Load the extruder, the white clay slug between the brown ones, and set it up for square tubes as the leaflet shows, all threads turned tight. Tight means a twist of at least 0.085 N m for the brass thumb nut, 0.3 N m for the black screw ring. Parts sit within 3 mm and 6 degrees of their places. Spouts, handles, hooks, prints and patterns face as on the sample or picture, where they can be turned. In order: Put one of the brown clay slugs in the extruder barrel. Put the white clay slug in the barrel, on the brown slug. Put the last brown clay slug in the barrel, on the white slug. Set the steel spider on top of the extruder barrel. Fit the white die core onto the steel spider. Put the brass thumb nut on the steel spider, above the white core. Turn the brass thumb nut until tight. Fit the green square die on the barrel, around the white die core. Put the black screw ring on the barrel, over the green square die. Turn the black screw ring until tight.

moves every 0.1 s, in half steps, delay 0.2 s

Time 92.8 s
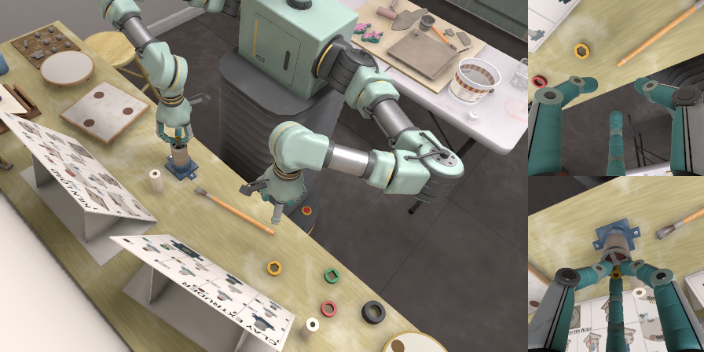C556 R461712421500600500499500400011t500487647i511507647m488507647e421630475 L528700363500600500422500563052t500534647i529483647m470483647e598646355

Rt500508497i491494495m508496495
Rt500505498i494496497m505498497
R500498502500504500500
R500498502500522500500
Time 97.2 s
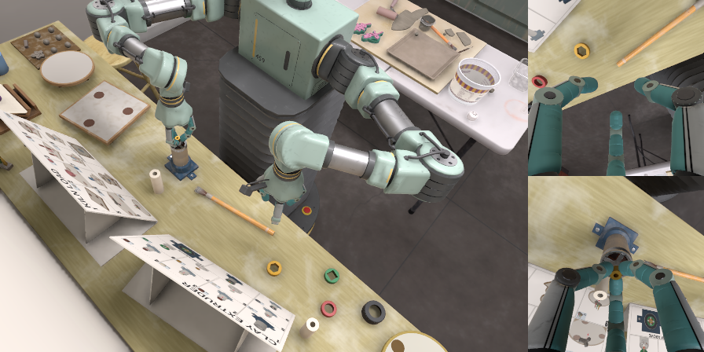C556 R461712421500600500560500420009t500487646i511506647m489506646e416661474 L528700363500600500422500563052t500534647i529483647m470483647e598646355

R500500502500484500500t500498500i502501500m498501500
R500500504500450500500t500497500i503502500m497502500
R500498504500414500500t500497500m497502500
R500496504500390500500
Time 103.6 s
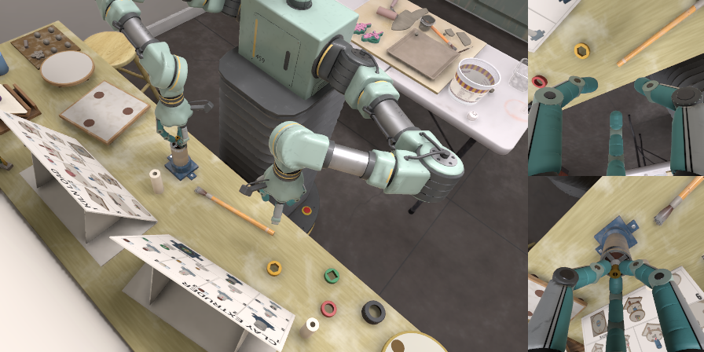C556 R461712421500600500469500405011t500485647i511506647m489506647e421631475 L528700363500600500422500563052t500534647i529483647m470483647e598646355

Rt500507497m509496496
hold
R500498504500504500500t500508496i490493494m510495495
R500498504500520500500t500513493i485490490m516491490
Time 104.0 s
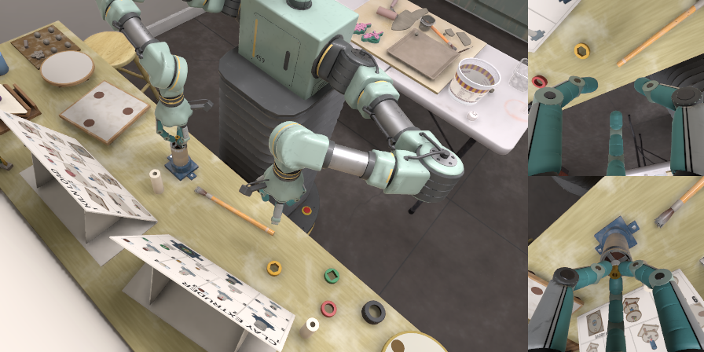C556 R461712421500600500469500405009t500486647i510506647m490506646e421631475 L528700363500600500422500563052t500534647i529483647m470483647e598646355

R500498502500542500500t500514493i483489489m517490489
R500498502500572500500m517490489
R500500502498594500500t500514493i483489489
R500500504498608500500
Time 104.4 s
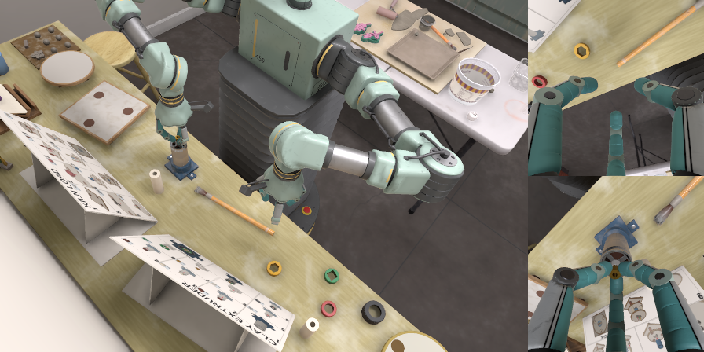C556 R461712421500600500456500410008t500486646i510506646m491506646e421631475 L528700363500600500422500563052t500534647i529483647m470483647e598646355

R500500504498608500500
R500500504500596500500i481493489m512487491
R500500502500576500500
R500500502500548500500i478496488m510485491
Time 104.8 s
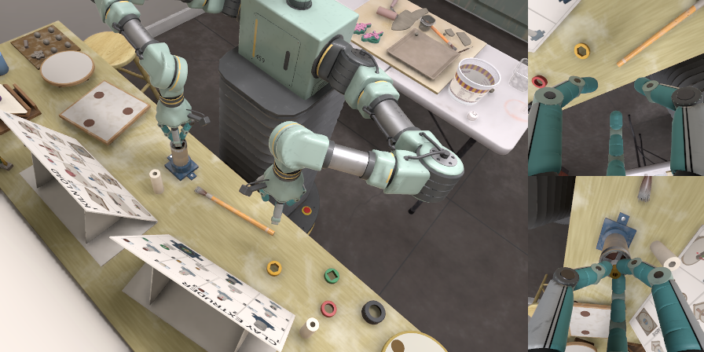C556 R461712421500600500412500453009t500486646i513501646m494508645e420634475 L528700363500600500422500563052t500534647i529483647m470483647e598646355

R500498502t500512494i480499490m506485493
Rt500513493i479499489m508483491
Rt500514493i478499489m508482491
hold
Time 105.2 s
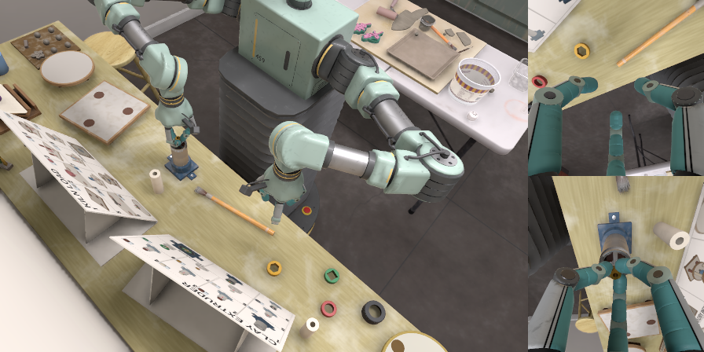C556 R461712421500600500402500479008t500487646i512501646m494509645e419635475 L528700363500600500422500563052t500534647i529483647m470483647e598646355

Rt500510495i485495492m509490493
Rt500504498i494500498m503495498
Rt500499500i501500500m499500500
Rt500498500i501501500m498501500
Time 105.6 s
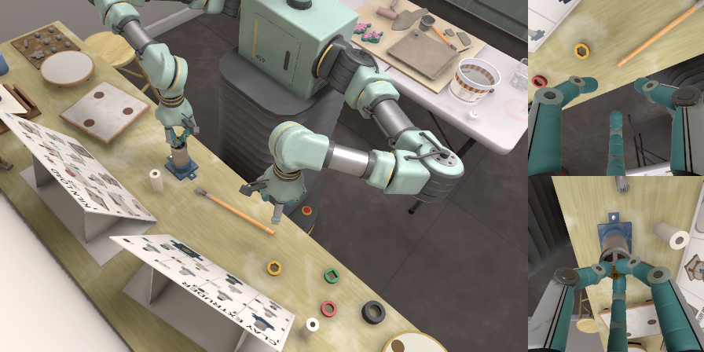C556 R461712421500600500402500479009t500487646i513501646m494509646e419635475 L528700363500600500422500563052t500534647i529483647m470483647e598646355

Rt500497500i502502500m497501500
Rt500497500i502502500m497501500
Rm497501500
Rt500499500i502503500m496501500
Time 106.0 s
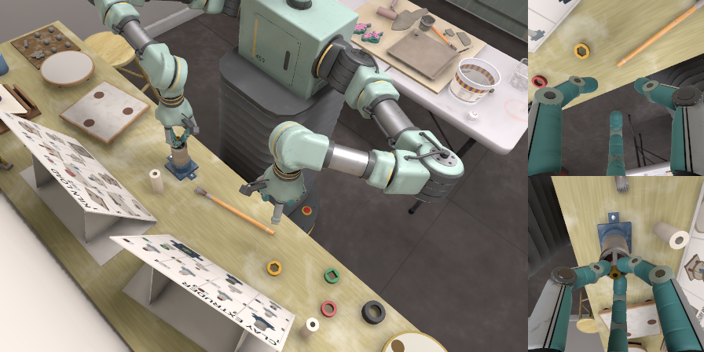C556 R461712421500600500402500479014t500484646i515502646m492511646e419635475 L528700363500600500422500563052t500534647i529483647m470483647e598646355

Ri501504500m495499500
Ri500505500
Rm497498501
Rm498499501
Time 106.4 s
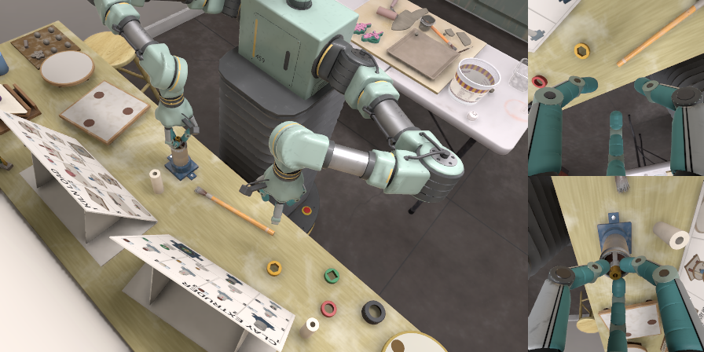C556 R461712421500600500402500479018t500482646i516505646m487511646e419635475 L528700363500600500422500563052t500534647i529483647m470483647e598646355

Ri500501500
Rm499499500
R500494504i500501500 L502498502
R500478504 L516506495498494500500
R498462504 L533516484498486498500
R495450512 L556532468498478498500
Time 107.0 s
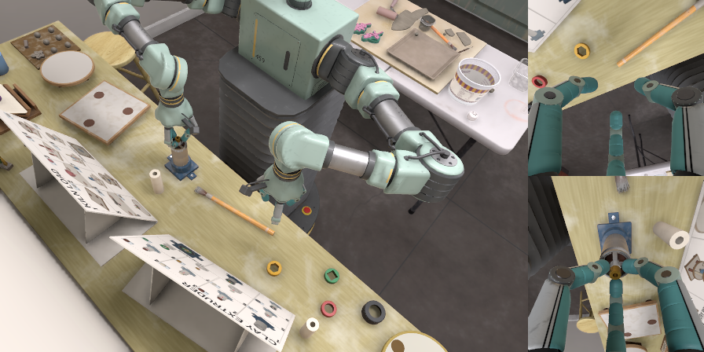C556 R461712421500600500402500479020t500482646i516509647m485509647e419634475 L529700363500600500422500562052t500534647i529483647m470483647e599646356

R486452527 L575542457500472500500
R472460554 L591552448500468500500
R455468577 L596554443500468500500
R443478598 L598558443498468500500
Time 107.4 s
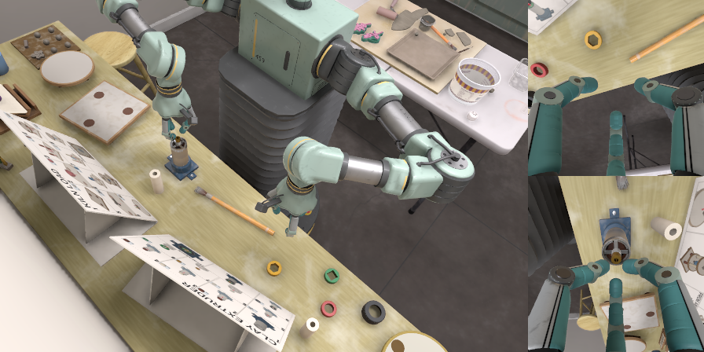C556 R459705423500600500402500479020t500482646i516509647m485509647e419630478 L538706357500600500414500552052t500534647i529483647m470483647e606649358

R433486609 L596558443498468500500
R432492613 L594562445498468500500
R432494613 L591562448500468500500
R434496613 L579560454500468500500
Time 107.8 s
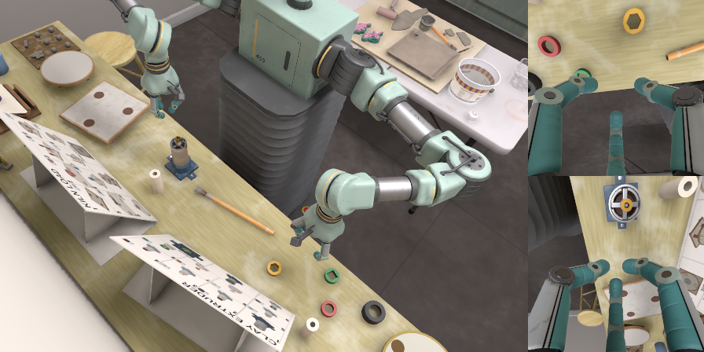C556 R448701442500600499402500479020t500482646i516509647m484509647e412628502 L557718345500600500405500532052t500534647i530483647m470483647e625658366

R434496613 L564556463500468498500
R432496613 L542544475498472498500
R432496613 L527534484498478500500
R432496611 L514518493498486500500
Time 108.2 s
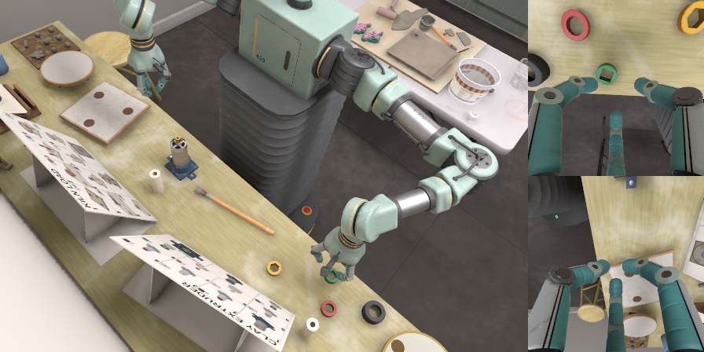C556 R438701459500600499402500479020t500482646i516509647m484509647e410631520 L568728338500600500401500515052t500534647i530483647m470483647e630660370

R437496609
R445496596
R454498581
R464498561
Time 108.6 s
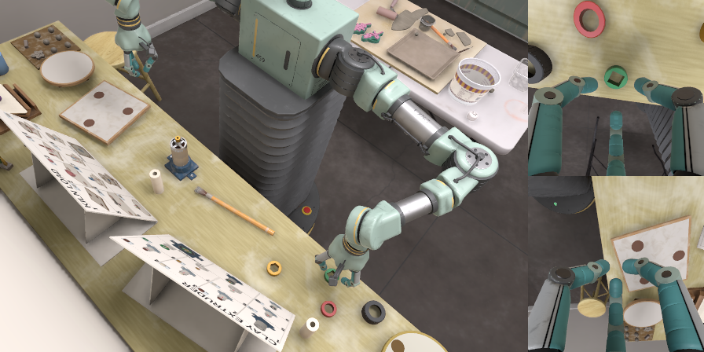C556 R425700480500600499402500479020t500482646i516509647m484509647e414639550 L571731337500600500400500507052t500534647i530483647m470483647e632661371

R475498544
R486496525
hold
hold
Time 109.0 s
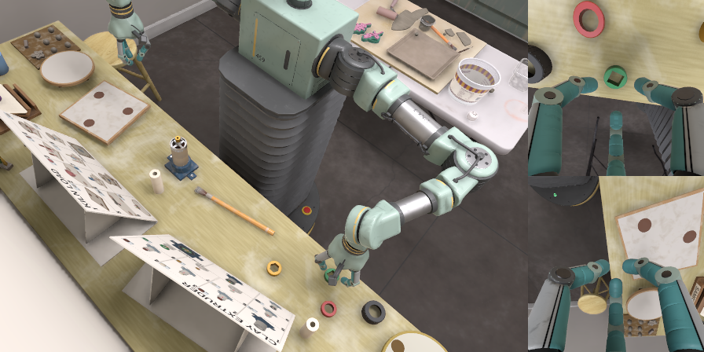C556 R420700489500600500402500479020t500482646i516509647m484509647e417644559 L571731337500600500400500507052t500534647i530483647m470483647e631661371

hold
hold
hold
L502518502
L502538502
